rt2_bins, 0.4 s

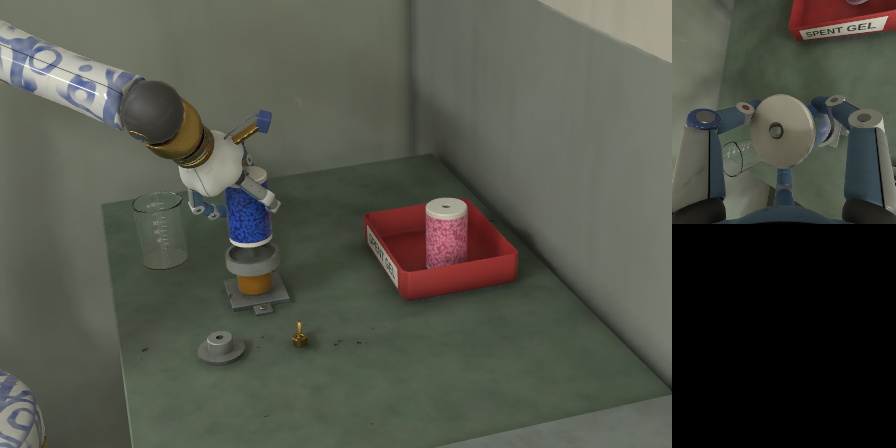R 491 319 155, 35 60 -72, -10 -74 -67, 62, tips 0 -35 145, 36 22 146, -34 20 146. Camera 600 -927 706, 1 90 -44, 100 -4 -5

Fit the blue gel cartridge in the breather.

0 128 128 109 128 128 128 172 128 128 128 128 128 128 128 128 128
